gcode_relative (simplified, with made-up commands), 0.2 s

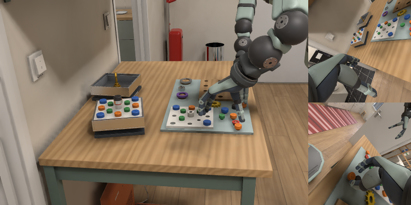R 328 -78 48, -1 0 -100, 11 99 0, 32, tips 13 17 104, 20 62 105, 5 62 105, -9 34 56. L 415 339 182, 1 0 -100, -90 44 -1, 81, tips 13 10 103, 18 -89 104, 3 -89 105, -11 -90 102. Base. Camera 439 1123 563, 17 -90 -40, -98 -16 -5

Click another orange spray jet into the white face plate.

T1 G91 G1 X-0.4 Y0.5 Z-10.4 A0.0 B0.0 C0.0 S31.4
T1 M100 (index) 0.0 -1.0 0.0
T2 G91 G1 X-0.3 Y0.0 Z0.1
